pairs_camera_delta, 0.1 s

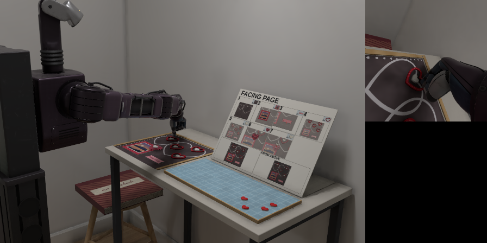R -34 61 1757, -1 96 29, 16 -29 94, 0, tips 18 37 68, 15 41 105, 5 36 63, -9 34 55, -19 33 50. Base. Camera 564, 1 -96 -27

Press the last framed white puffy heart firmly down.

position x=-12 y=+1 z=+8 rotation rx=+0.0 ry=+0.1 rz=+0.0 thumb thumb_x=+1 thumb_y=+1 thumb_z=+1 index index_x=+0 index_y=+0 index_z=+0 middle middle_x=+0 middle_y=+0 middle_z=+0 ring ring_x=+0 ring_y=+0 ring_z=+0 little little_x=+0 little_y=+0 little_z=+0 | base forward=+0 left=+0 turn_left=+0.0
